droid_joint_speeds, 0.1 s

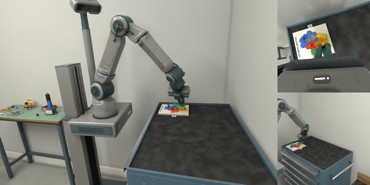R joints 17 24 11 118 -133 -44 -118, 522 66 78, 15 56 -82, 97 -26 0, 11. Torso joints 585. Base. Camera 514 -874 410, -24 93 -27, 97 23 -7

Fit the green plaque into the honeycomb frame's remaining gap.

[-0.25, 0.13, 0.14, -0.19, -0.44, -0.34, -0.25, 1.00, 0.000, 0.000, 0.000, 0.00]
